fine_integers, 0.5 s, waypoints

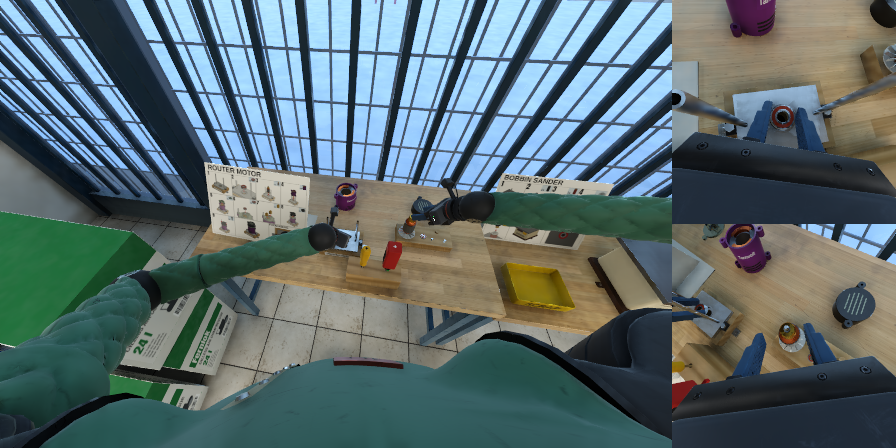R 608 -389 184, 58 31 -75, 47 -88 0, 54. L 632 -108 74, 52 -40 -75, -61 -79 -1, 33. Base. Head -8 52. Camera 135 -15 799, 60 -8 -79, -14 -99 0
60796,-38897,18409,-27059,-6750,-10165,5367,63226,-10768,7398,26028,-8981,9774,3321,0,0,0,-1407,9082

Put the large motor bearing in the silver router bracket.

60807,-38897,18387,-27059,-6750,-10156,5367,63234,-10975,7398,26093,-8883,9775,0,4,-6,2,-1402,9080
